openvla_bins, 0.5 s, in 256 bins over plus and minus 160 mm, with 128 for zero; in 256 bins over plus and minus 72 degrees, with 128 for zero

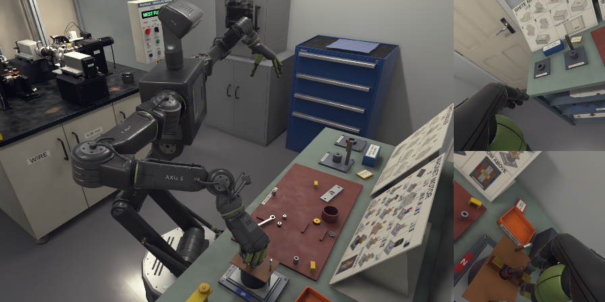R 59 279 803, -8 91 40, 81 30 -50, 1, tips 15 34 125, 16 58 126, 7 44 68, -10 42 60, -21 41 54. L 171 -338 1412, 1 85 53, -99 -7 13, 96, tips 15 12 123, 21 -106 124, 4 -106 125, -13 -107 122, -28 -104 102. Base. Camera 775, -1 -85 -53

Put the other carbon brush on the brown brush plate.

129 133 134 129 126 127 0 128 128 128 128 128 128 128 128 128 128 128 128 128 128 128 128 128 128 128 128 128 255 128 128 128 128 128 128 128 128 128 128 128 128 128 128 128 128 128 128
